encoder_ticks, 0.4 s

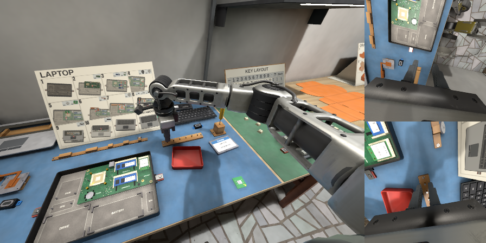R joints 81 21 -85 80 -98 91 -32, 500 -77 42, 0 0 -100, 100 -1 0, 17. L joints 125 79 -101 133 -69 102 -34, 288 289 195, 0 0 -100, -100 -1 0, 37. Torso joints 301. Base. Head -17 39. Camera 122 -25 424, 74 -23 -63, -29 -96 0
2971,2287,1084,2953,927,3080,1689,17,3474,2945,898,3560,1267,3212,1661,37,301,0,0,2048,1854,2491

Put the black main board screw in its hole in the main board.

2966,2286,1082,2950,922,3071,1681,17,3473,2943,897,3559,1266,3213,1663,37,301,0,0,2048,1854,2491
